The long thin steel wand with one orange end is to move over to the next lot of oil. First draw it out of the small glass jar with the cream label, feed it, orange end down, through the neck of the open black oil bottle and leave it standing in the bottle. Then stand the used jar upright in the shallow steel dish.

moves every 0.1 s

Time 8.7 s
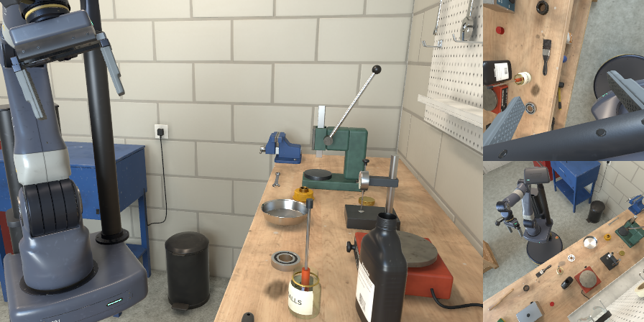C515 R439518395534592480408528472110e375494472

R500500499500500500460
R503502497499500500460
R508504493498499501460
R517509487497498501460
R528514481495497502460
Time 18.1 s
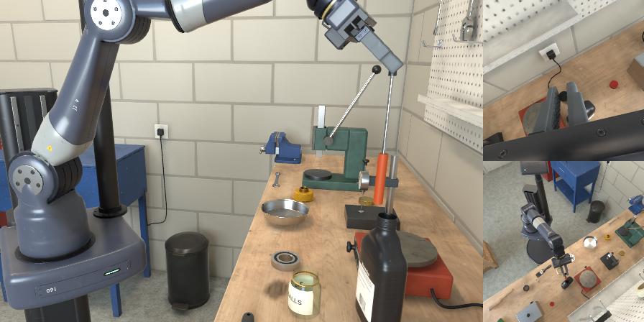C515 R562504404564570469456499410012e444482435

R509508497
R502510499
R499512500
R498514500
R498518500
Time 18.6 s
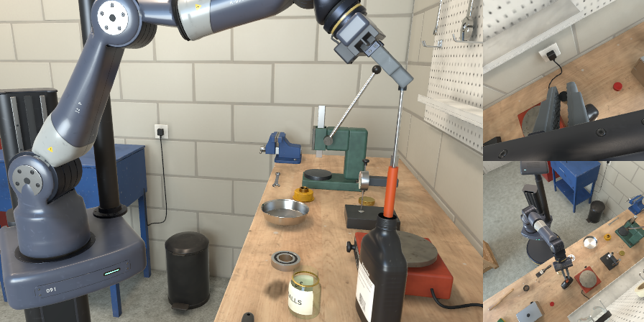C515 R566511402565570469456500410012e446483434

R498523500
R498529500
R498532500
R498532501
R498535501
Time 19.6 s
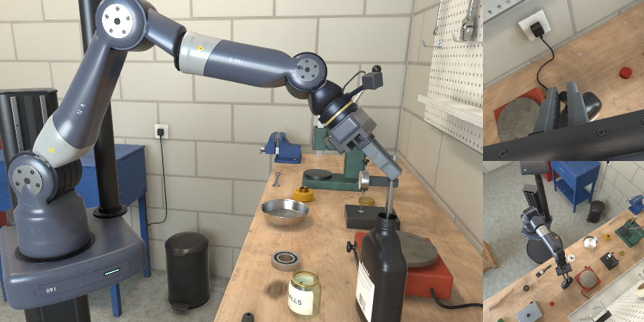C515 R566551402565570469456500410012e448485434

R498535500
R498526500
R498515500
R498509500
hold
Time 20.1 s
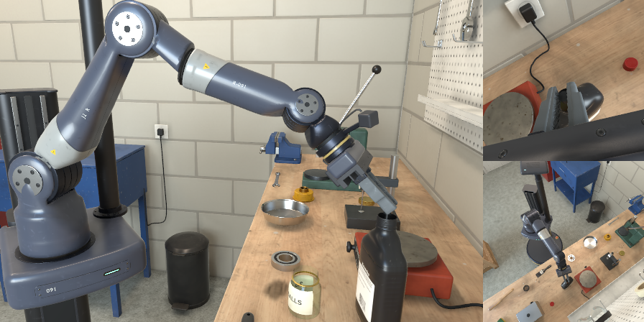C515 R566564402565570469456500410012e452488433

R499500500
hold
hold
R499499500500500500518
hold
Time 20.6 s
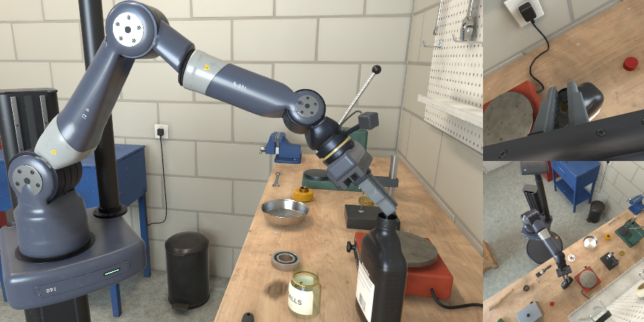C515 R566565402564570469456500410017e452488433

hold
R498499500
R496496501500500500510
R494489503
R488487501499499500500
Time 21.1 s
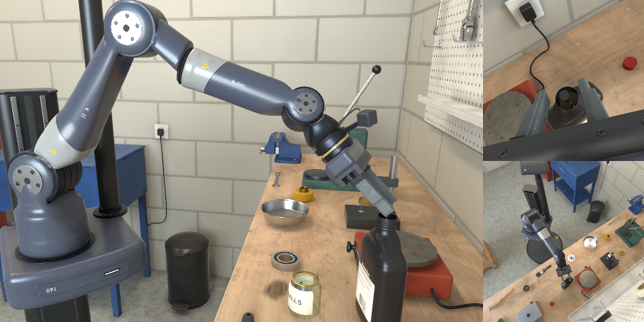C515 R565563403564570469456500410040e451487434

R480491496497497499500
R476504490494495499540
R476522487493493499540
R475534488494491500540
R472538492496489500540
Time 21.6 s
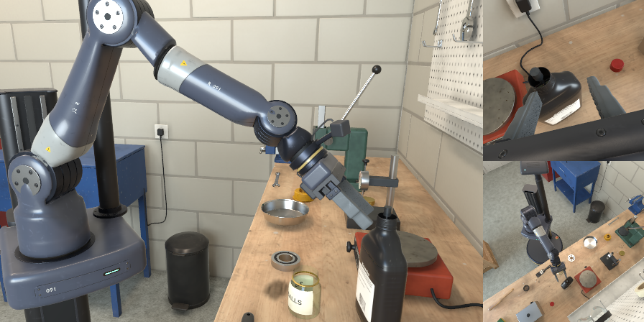C515 R553569398568566469466491406067e445483432

R471535499497489501533
R472531504499489501500
R472529507500489501500
R468530512502488502500
R463531518505487503500
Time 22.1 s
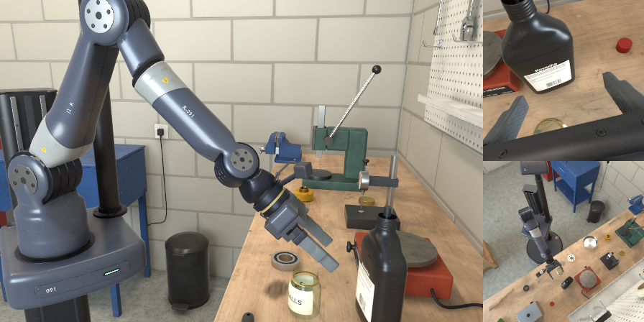C515 R538587401573567483487489401100e444483427

R459530523506487503500
R460526524507488503500
R469518520506491502500
R479511513504494502500
R489505506502497501500
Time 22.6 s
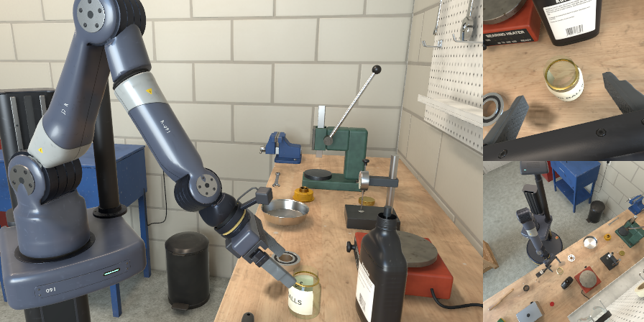C515 R521599412571570504506500400100e443483424

hold
R499500500
hold
R500499500500500500486
R501501500
R503504500
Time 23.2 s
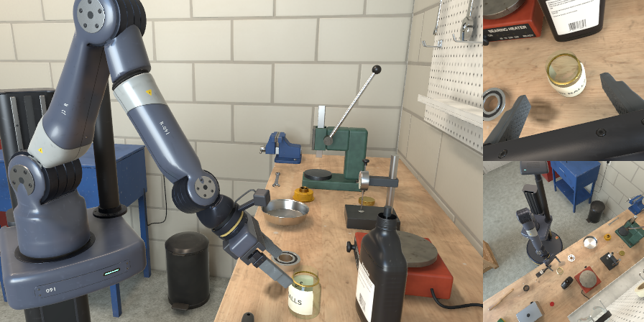C515 R521600412571571505507500400090e443483424

R508509500
R513513500
R519518501
R522522501
R521522501
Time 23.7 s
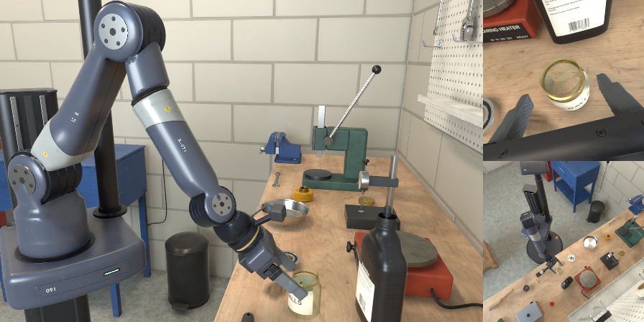C515 R529608412570571505507500400086e453491422

R517518500
R511512500
R507507500
hold
R500500500
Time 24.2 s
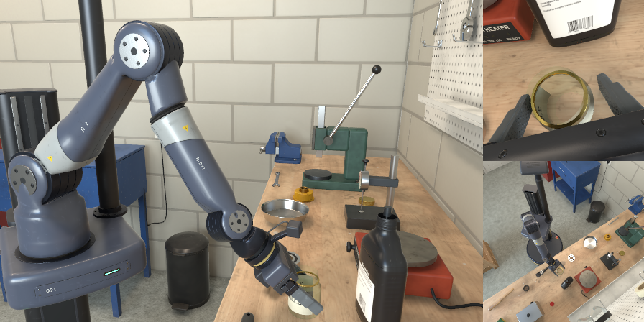C515 R535615412570571505507500400086e459497421

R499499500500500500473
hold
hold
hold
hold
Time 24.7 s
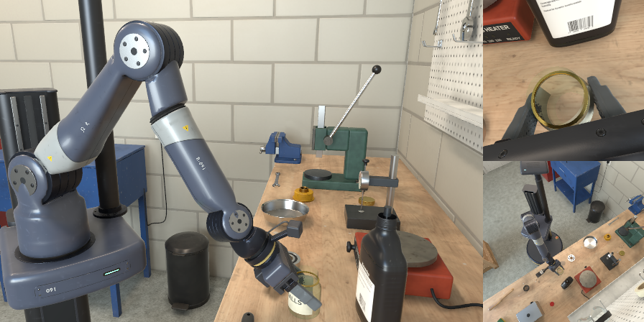C515 R536615412570571505507500400062e459497421

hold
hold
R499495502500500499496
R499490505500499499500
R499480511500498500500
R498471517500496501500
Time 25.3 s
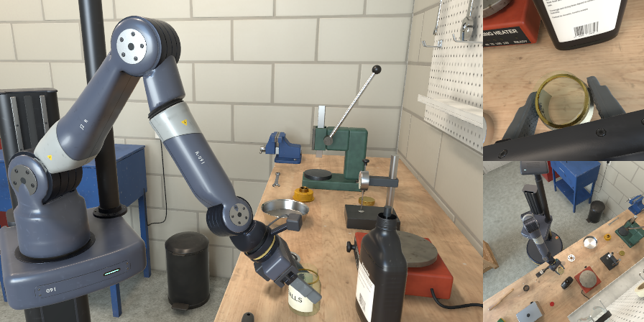C515 R536611415571570506509500400062e457494423

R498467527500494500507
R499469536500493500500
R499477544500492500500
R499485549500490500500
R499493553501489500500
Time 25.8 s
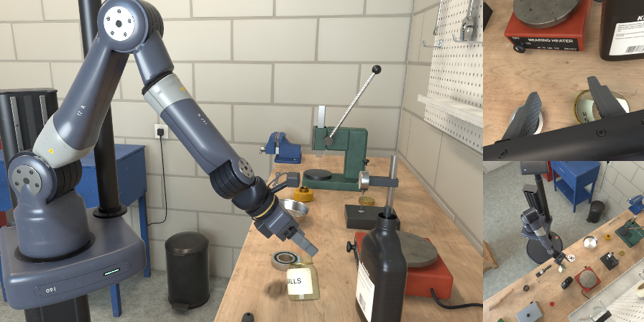C515 R536597432569571514520500402063e449485434

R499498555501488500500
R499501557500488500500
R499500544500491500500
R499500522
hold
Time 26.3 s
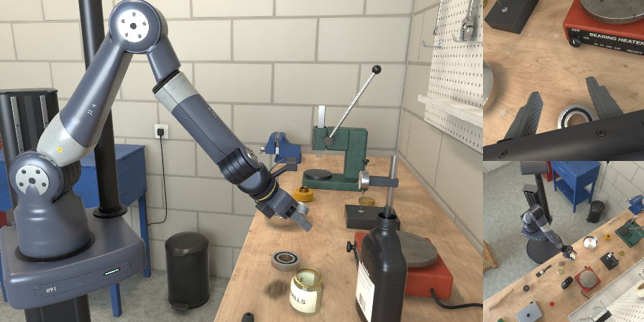C515 R537597459565571527538500408059e450486443

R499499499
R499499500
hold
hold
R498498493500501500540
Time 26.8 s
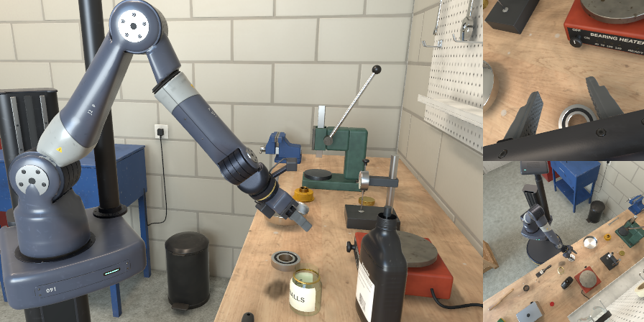C515 R537597459565571527538500408059e450486443

R497496484500503500540
R495493471500505500538
R492491460500507500500
R489490453500509500500
R487490451500509500500
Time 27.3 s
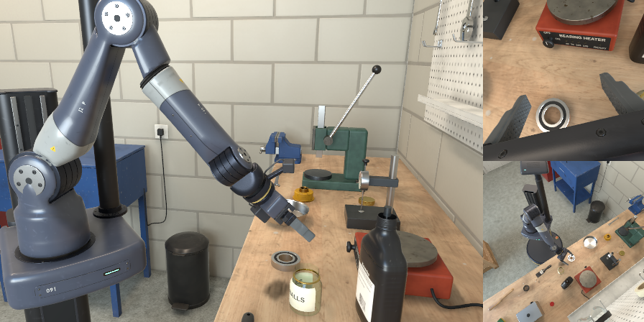C515 R533593442568571520528500404098e445483437

R485491452499509500500
R482492451499510500500
R480496452500510500500
R480501457500509500500
R486508471500506500500
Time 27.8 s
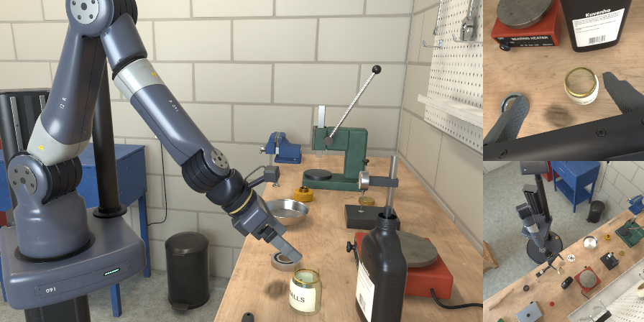C515 R525591419570571509513500401100e438479428

R493515488500503500500
R497518496
R498516499
R499511499
R499507499499500500500
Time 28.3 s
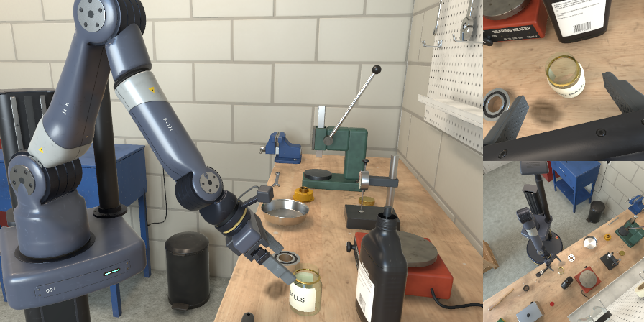C515 R522599414570571506509500400100e443483424

R499503500
hold
hold
hold
R501502500500500500486
R504505500
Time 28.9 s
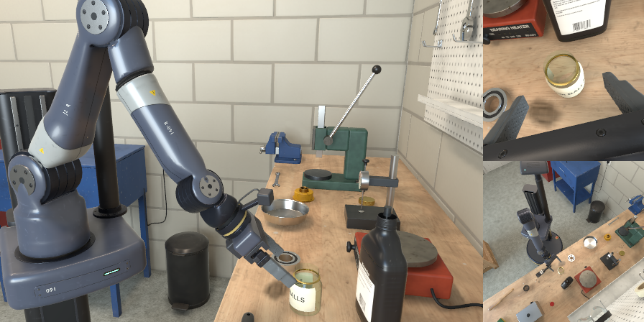C515 R522600414570571506509500400097e444484424

R509509501
R514514501
R518519501
R521521501
R519520502
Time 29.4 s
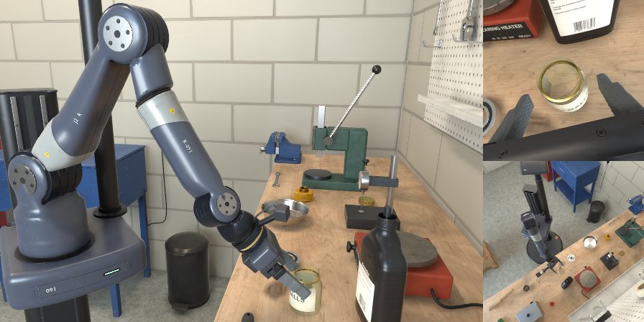C515 R531609414570571506509500400086e454492423

R516516502
R510510501
R506506500
hold
hold
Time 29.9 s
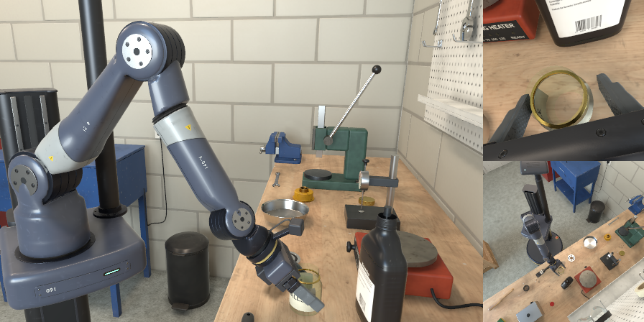C515 R536615414570571506509500400086e460497423

R499499501500500499470
hold
R499499500
hold
hold
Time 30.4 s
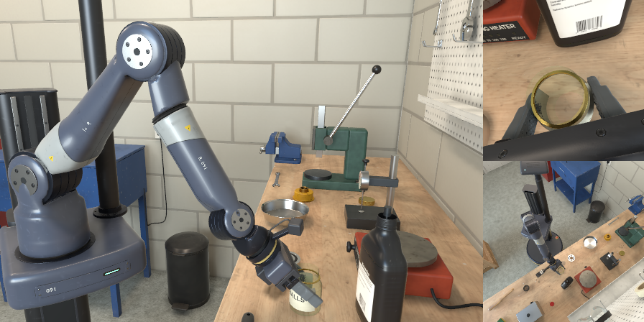C515 R536615415570571506509500400063e460497423

hold
R499498500
R499494502
R499488505500499500490
R498478512500498500500
R498471519500496500500
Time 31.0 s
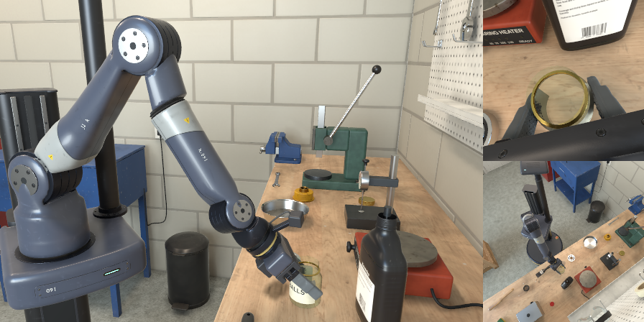C515 R536612416570571507510500400063e457494425

R498468527500494500500
R499470535500493500500
R499477544500491500500
R499486549500490500500
R499493552501489500500
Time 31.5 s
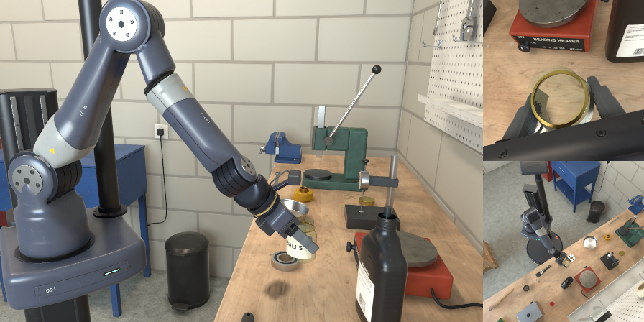C515 R537597438568571516524499403063e449486435

R499498554501489500500
R499500556500488500500
R498501556500488500500
R498500554501489500500
R498501555501489500500
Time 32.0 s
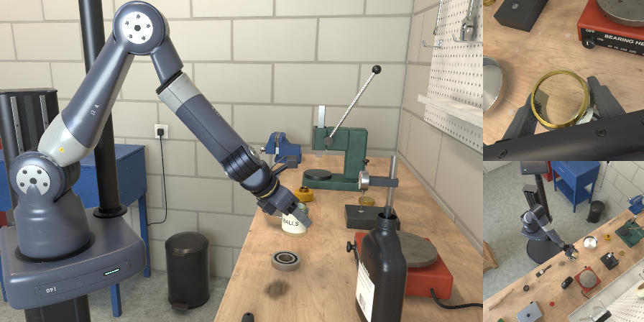C515 R538597468563571531544500410063e451487447

R498501554500488500500
R498501556500488500500
R499500554500489499500
R498501554500489499500
R498500553500488500500
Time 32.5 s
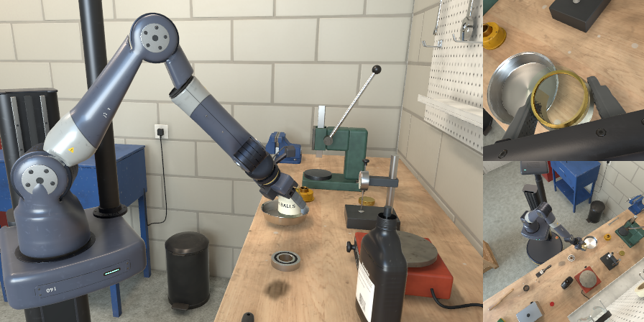C515 R538598498556571543562499422063e454491459

R498500552501489500500
R498500546501490500500
R498500540500491500500
R499500527500494500500
R499499516500497500500
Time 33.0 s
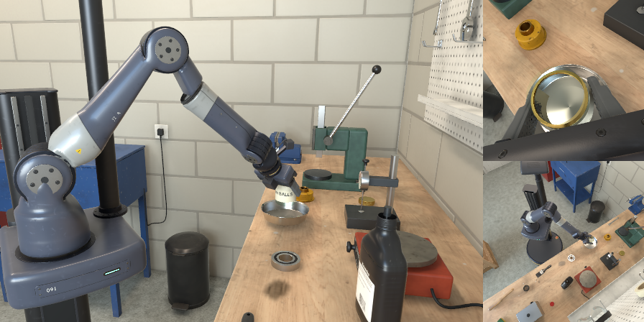C515 R538599522547571552575499434063e456496468

hold
R499499501
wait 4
R500499499
hold
hold
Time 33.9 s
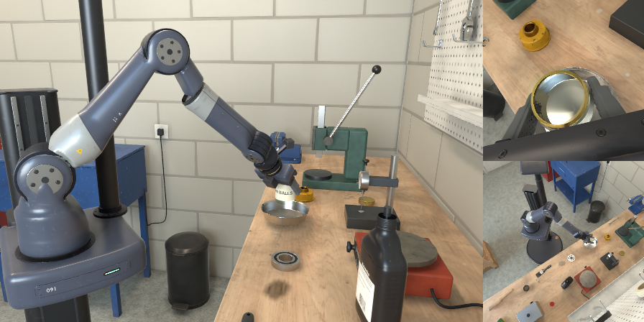C515 R538599524546571553575499434063e456497469

hold
R499503499
R499508499
R499515499
R499520500
R499520500
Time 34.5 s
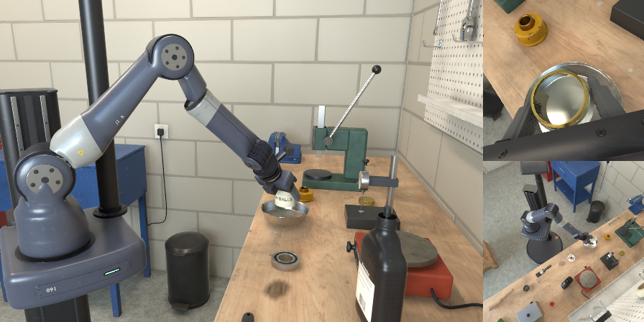C515 R538605524546571553575499434063e459500471

R500516500501500499500
R499511499
R499506499
R499502499
hold
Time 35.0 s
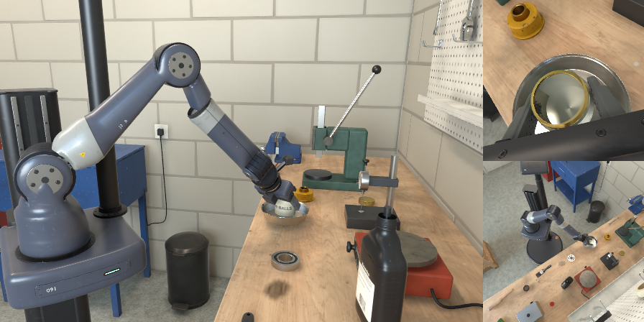C515 R538611524547571553576499434063e462504472

R499499499
hold
R499499500500500500522
hold
hold
hold
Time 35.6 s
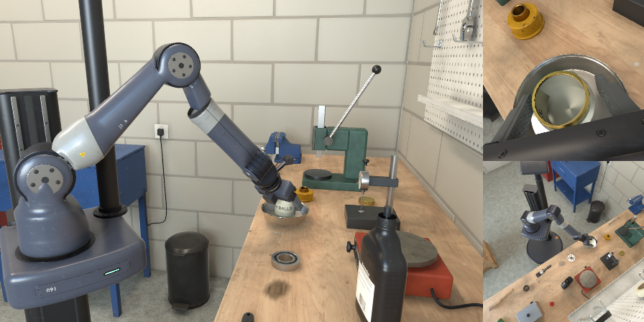C515 R538611524547571553575499434081e462504472

R499499499
R497496497
R495490494
R491481490
R487473485
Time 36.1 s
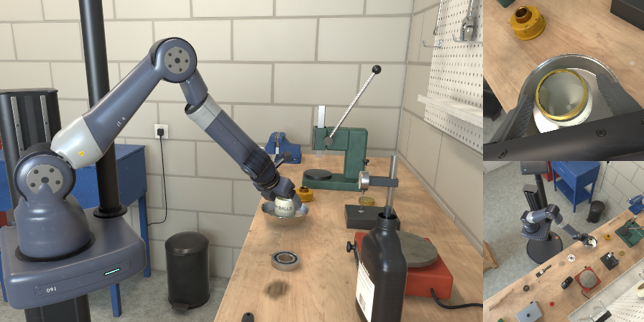C515 R537607522547571553575499434085e459500470

R484465481
R482460479
R483463481
R486470484
R490479489
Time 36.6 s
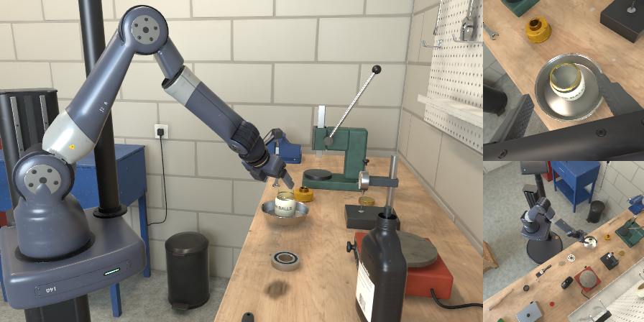C515 R528588512547570553575499434085e446485461

R494488493
R497494496
hold
hold
hold
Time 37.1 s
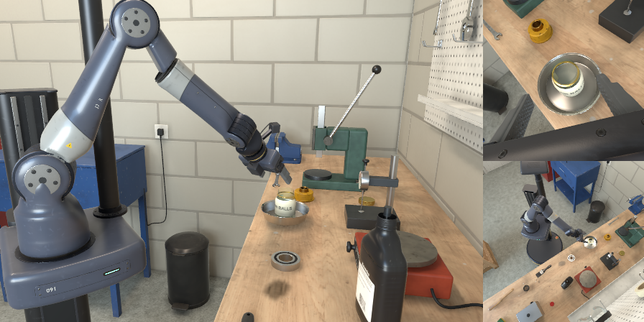C515 R527585510547571553576499434085e443483459

hold
hold
hold
hold
hold
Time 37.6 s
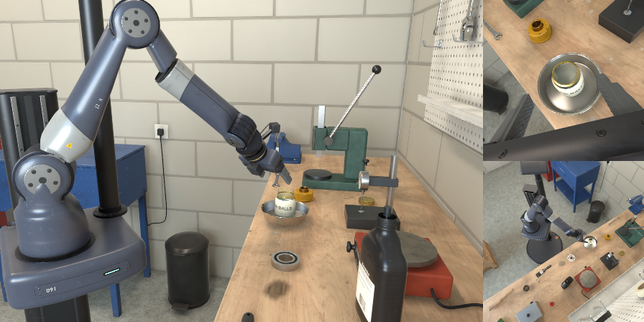C515 R527585510547571553575499434085e443483459

done
